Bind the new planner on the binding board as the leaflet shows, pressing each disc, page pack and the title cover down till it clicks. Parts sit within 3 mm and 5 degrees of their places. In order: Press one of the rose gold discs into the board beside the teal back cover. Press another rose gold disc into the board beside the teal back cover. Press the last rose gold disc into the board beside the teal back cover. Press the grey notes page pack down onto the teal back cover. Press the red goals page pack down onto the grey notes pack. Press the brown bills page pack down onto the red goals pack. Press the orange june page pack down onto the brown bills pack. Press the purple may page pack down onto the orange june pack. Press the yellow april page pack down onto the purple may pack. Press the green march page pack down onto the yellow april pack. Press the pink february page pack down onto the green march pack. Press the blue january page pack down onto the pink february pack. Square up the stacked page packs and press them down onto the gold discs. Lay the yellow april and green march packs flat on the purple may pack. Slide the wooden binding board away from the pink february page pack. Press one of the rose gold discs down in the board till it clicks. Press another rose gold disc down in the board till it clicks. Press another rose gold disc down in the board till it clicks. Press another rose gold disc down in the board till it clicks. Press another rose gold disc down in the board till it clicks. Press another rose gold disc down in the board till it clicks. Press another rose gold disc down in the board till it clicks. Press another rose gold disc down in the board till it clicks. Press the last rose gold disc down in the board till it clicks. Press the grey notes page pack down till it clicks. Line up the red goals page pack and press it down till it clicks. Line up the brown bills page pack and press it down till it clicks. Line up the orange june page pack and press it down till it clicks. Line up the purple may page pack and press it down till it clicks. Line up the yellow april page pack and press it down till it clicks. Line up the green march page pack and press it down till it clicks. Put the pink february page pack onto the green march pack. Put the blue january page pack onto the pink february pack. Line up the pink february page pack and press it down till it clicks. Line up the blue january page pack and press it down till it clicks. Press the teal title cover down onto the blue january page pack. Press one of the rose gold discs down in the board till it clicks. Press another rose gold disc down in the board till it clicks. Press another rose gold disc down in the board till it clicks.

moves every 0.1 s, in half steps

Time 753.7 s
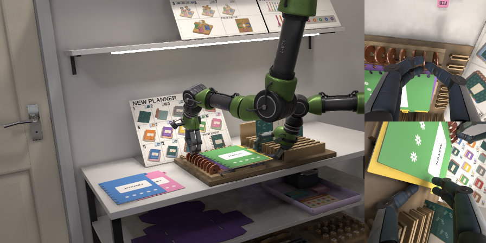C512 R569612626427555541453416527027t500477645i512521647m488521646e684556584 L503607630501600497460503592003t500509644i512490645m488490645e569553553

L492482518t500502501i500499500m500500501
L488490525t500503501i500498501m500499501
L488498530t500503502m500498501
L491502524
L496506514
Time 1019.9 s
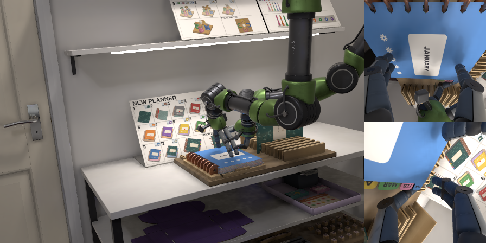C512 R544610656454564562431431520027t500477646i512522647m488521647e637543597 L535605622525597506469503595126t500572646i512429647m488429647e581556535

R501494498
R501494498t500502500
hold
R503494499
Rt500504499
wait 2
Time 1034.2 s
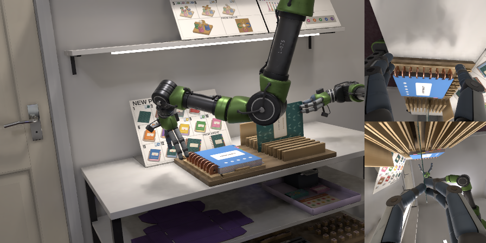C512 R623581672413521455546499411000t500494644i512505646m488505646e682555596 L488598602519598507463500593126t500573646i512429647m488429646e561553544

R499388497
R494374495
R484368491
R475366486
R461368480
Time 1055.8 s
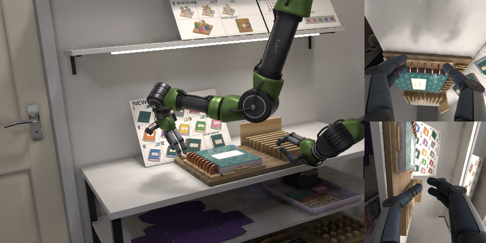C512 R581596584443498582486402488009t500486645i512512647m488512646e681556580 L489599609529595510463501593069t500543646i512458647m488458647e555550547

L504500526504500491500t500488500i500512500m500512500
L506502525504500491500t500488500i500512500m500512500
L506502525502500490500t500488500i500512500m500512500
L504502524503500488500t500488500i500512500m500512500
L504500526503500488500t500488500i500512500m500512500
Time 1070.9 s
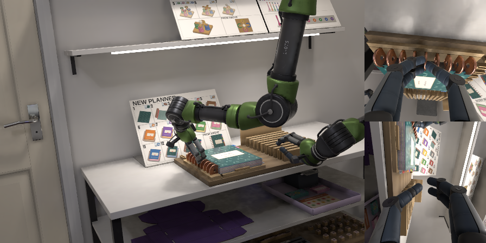C512 R581596584443499582486402488009t500486645i512512647m488512646e681556580 L508610611539591514461502592000t500509645i512492646m488492646e568554542

Lt500489495
L503500499
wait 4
L504498500
L504496500
L504494500
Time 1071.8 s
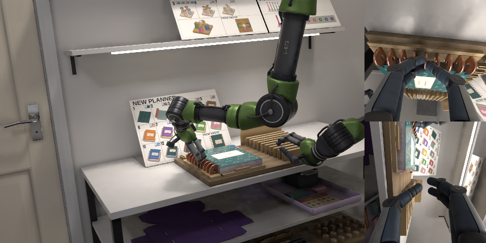C512 R581596584443498582486402488009t500486645i512512647m488512646e681556580 L509609611538591514461502592000t500509645i512492647m488492646e568554542

L502494501
L502492501
hold
hold
L503496499
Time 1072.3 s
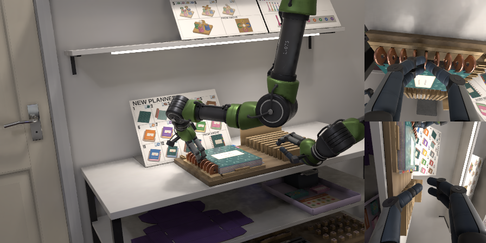C512 R581596584443499582486402488009t500486645i512512647m488512646e681556580 L509609611538591514461502592000t500509645i512492647m488492646e568554542

hold
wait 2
L501500498t500482491i500517492m500515493
L500502500t500473484i500524487m500522488
L500504500t500473483m500523488
Lt500473483
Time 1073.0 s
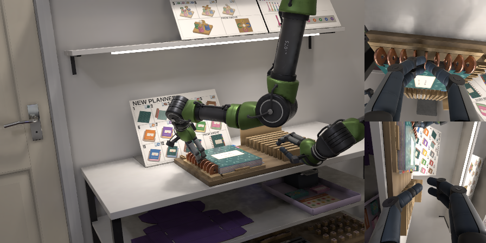C512 R581596584443498582486402488009t500486645i512512647m488512646e681556580 L508609611539591514461502592000t500508645i512493647m488493646e568554542

L502504501i500524486
L502504501
L502506501
L504508500499500502500
L504510500
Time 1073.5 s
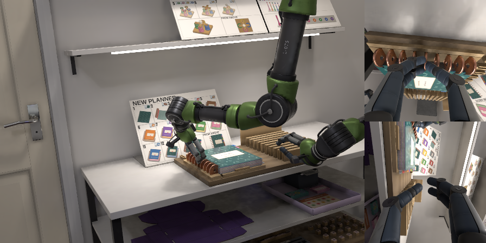C512 R581596584443498582486402488009t500486645i512512647m488512646e681556580 L508610611539591514461502592000t500508644i512493646m488492646e567554542

L504512500
L504514500
L504516500
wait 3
L504512500
L504508500
L503504499
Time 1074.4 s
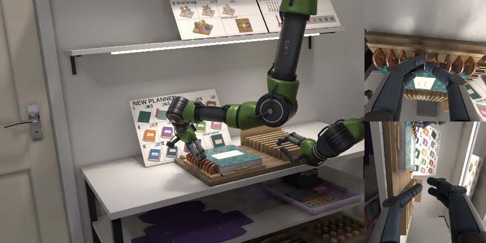C512 R581596584443498582486402488009t500486645i512512647m488512646e681556580 L508610611538591514461502592000t500508644i512493646m488492646e567554542

L503500499
hold
L503498499
L503496499
hold
L503496499t500473483i500523488
hold
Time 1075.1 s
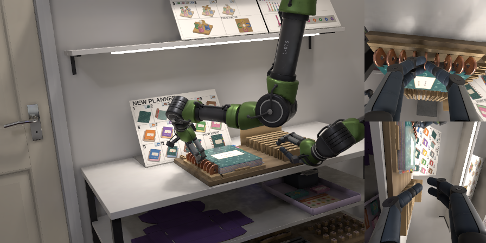C512 R581596584443499582486402488009t500486645i512512647m488512646e681556580 L508609611538591513461503592000t500508644i512493646m488492646e568554542

hold
hold
L503494499
hold
hold
L503494499
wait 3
L502498501
L502500501
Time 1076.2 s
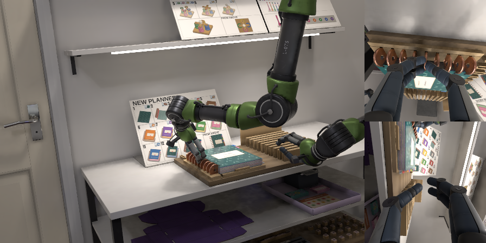C512 R581596584443499582486402488009t500486645i512512647m488512646e681556580 L508609611538591513461503592000t500508644i512493646m488492646e568554542

hold
L503500499
L503502499
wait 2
Lt500479488i500518491m500517492
Lt500492497i500506498m500506498
Lt500501500i500499500m500499500
hold
L503502499
L501498498
L501494498
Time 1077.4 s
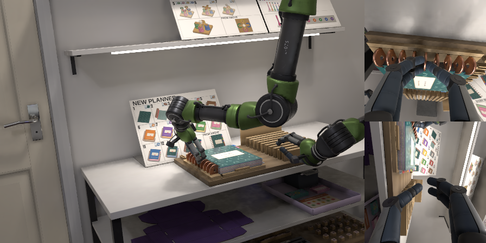C512 R581596584443498582486402488009t500486645i512512647m488512646e681556580 L508610611538591514461502592003t500510645i512490647m488490646e568554542

L499490497m500502500
L495484496t500498499i500502499
L494478495
L494476493i500501500m500502499
L500478487t500501501i500499501m500499500
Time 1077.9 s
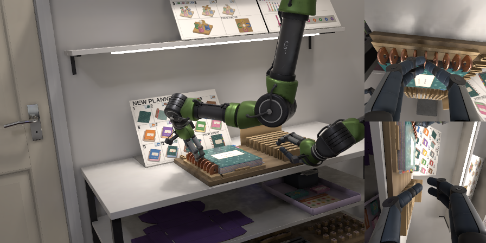C512 R581596584443499582486402488009t500486645i512512647m488512646e681556580 L507607610538591514461502592000t500508644i512492646m488492646e567554542

L504482478t500502501
L513488462t500502501
L522494448i500499500m500499500
L525500450t500501501
L525504456m500499500
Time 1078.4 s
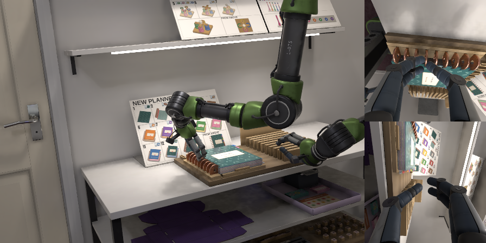C512 R581596584443498582486402488009t500486645i512512647m488512646e681556580 L509604602538591514461502592003t500510645i512490647m488491646e572555539

L520508472
L515508483
hold
L506502496
hold
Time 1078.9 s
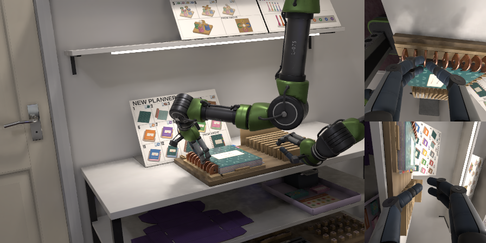C512 R581596584443499582486402488009t500486645i512512647m488512646e681556580 L512606599538591514461502592004t500511646i512490647m488490646e575555537

hold
L503502499
L504508500501500498500
L506512501
L508512502
L508510502
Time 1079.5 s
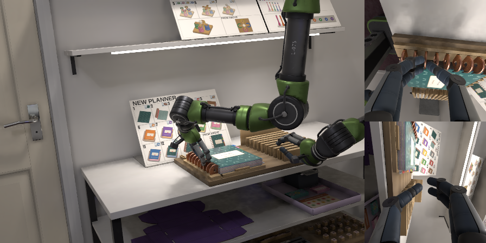C512 R581596584443499582486402488009t500486645i512512647m488512646e681556580 L512608599539591514461502592004t500511646i512490647m488490646e575555537

L508508502
L506506501
L504504500
hold
hold
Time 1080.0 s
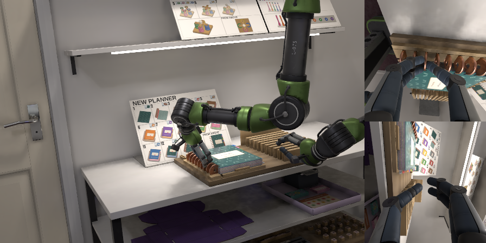C512 R581596584443498582486402488009t500486645i512512647m488512646e681556580 L513610599539591514461502592004t500511646i512490647m488490646e576555536

hold
Lt500495500i500505500m500504500
hold
Lt500499500i500501500m500501500
L504500500t500495497i500504497m500503498
Lt500490494i500508495m500507496
Lt500487493i500510495m500509496
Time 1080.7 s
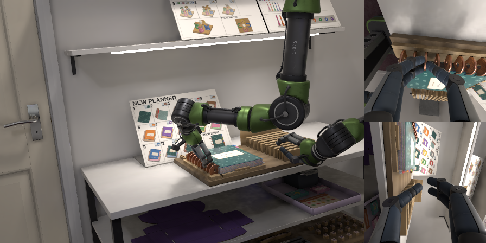C512 R581596584443498582486402488009t500486645i512512647m488512646e681556580 L513610599539591514461502592001t500509645i512491646m488491646e576555536

hold
hold
Li500510496m500509496
L503500499
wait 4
L503498499
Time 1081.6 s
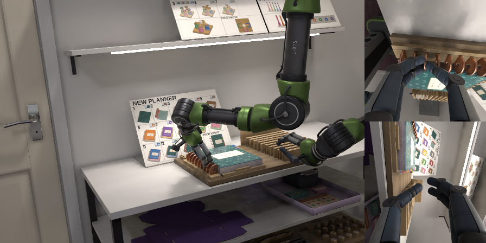C512 R581596584443498582486402488009t500486645i512512647m488512646e681556580 L514610599539591514461502592000t500508645i512492646m488492646e576555536

L503496499
L503494499
L503492499
L503492499
L503492499
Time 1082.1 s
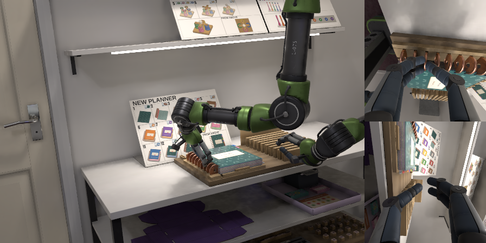C512 R581596584443499582486402488009t500486645i512512647m488512646e681556580 L514609599539591514461502592000t500508645i512491646m488492646e576556536

hold
hold
hold
L502498501499498502500t500486493i500512495m500511495
L501498503t500477487i500520491m500518491
L501500503t500473483i500523488m500522488
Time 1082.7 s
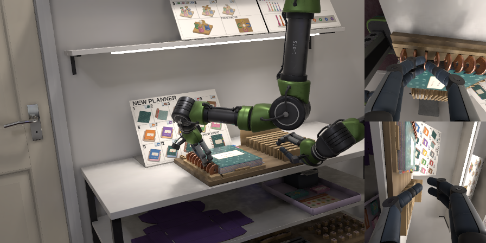C512 R581596584443498582486402488009t500486645i512512647m488512646e681556580 L514609599538591514461503592000t500508645i512492646m488492646e576556536

hold
L500502500m500522488
L500504500
L502504501
L502504501
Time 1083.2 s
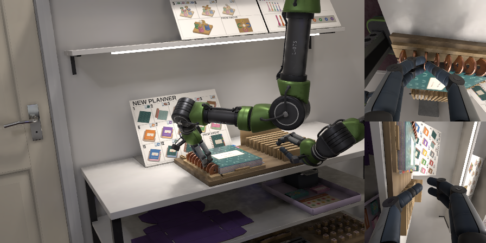C512 R581596584443498582486402488009t500486645i512512647m488512646e681556580 L513610599538591514460503592000t500508644i512492646m488492646e576556536

L502506501
L502508501
L504510500
L504512500
hold
L504514500
hold
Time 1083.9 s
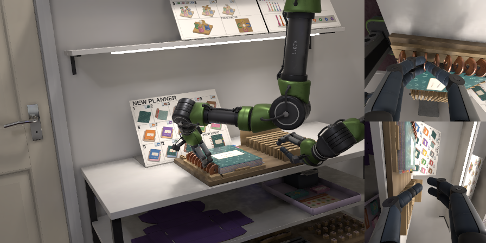C512 R581596584443498582486402488009t500486645i512512647m488512646e681556580 L513610599538591514460502592000t500507644i512492646m488492645e576555536

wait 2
L504510500
L504506500i500524487
L503502499
L502500501
L502498501
L502496501
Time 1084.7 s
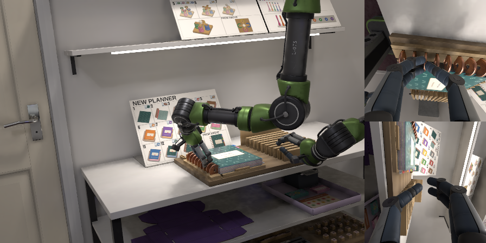C512 R581596584443498582486402488009t500486645i512512647m488512646e681556580 L513610599538591514461503592000t500507644i512492646m488492645e576556536

hold
L502494501
L502492501
hold
L502492501
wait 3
L500496500
L500498500
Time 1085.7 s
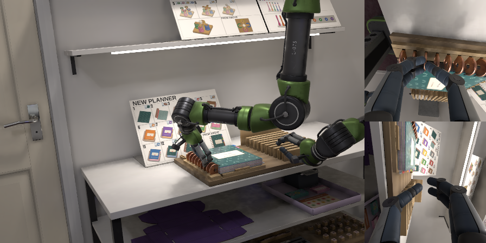C512 R581596584443499582486402488009t500486645i512512647m488512646e681556580 L513609599538591514461503592000t500507644i512492646m488492645e576556536

L500500500
L502500501
L502500501
L502500501
Lt500475485m500523488
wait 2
Lt500487493i500513494m500512494
Lt500500499i500501500m500501500
Lt500501500i500499500m500499500
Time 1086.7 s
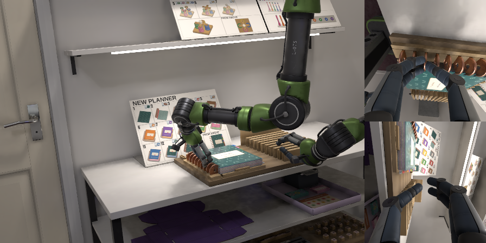C512 R581596584443498582486402488009t500486645i512512647m488512646e681556580 L513610599538591514461503592000t500508644i512491646m488491646e576555536

Lt500499500i500501500m500501500
L503498499m500501500
L501496498i500502499
L499492497m500502499
L497486497t500498499m500503499
L495478496i500503499
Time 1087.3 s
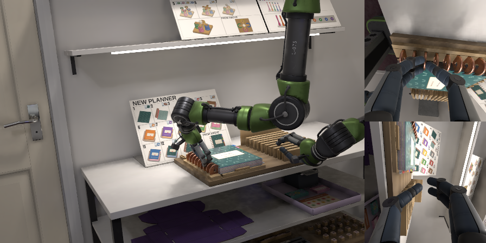C512 R581596584443499582486402488009t500486645i512512647m488512646e681556580 L513608599538591514460502592001t500509645i512491646m488491646e576556536

L492474494m500503499
L490468493t500501500i500499500m500501500
L488462492t500502501m500499501
L484454491t500503501i500498501m500498501
L483450490
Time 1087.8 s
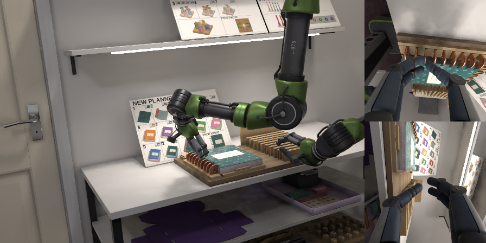C512 R581596584443498582486402488009t500486645i512512647m488512646e681556580 L510601598538591514460502592002t500510645i512491646m488491646e574555537

L484454491
hold
Lm500499500
hold
hold
Rt500492500i500509500m500509500 L498480495t500509500i500491500m500491500
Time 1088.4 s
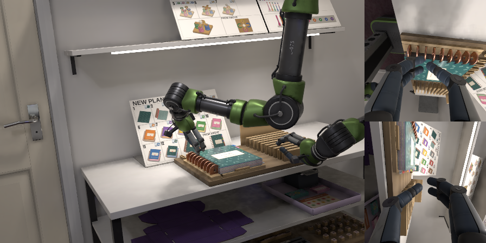C512 R581596584443498582486402488009t500486645i512512647m488512646e681556580 L508596597538591514460503592004t500511645i512490647m488490646e572555538

Rt500486500i500514500m500514500 L495462487t500517500i500483500m500484500
Rt500488500 L490440480m500485500
L489430475i500490500
L486422474
L486420474
